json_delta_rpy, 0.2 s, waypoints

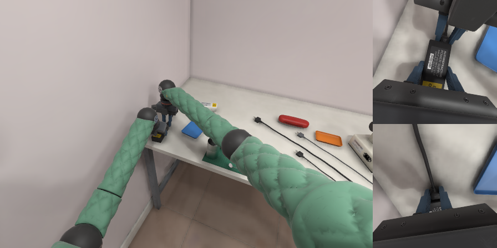R 993 -172 820, -14 9 -98, -55 -83 0, 22. L 933 -121 821, 42 -28 -87, -56 -83 0, 52. Camera 149 -27 1540, 73 -22 -65, -29 -96 0

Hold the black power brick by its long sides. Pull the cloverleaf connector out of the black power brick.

{"right": {"position": {"x": 1.6, "y": -0.7, "z": -0.1}, "grip": 0.00}, "left": {"position": {"x": 0.1, "y": -0.4, "z": 0.2}, "grip": 0.38}}
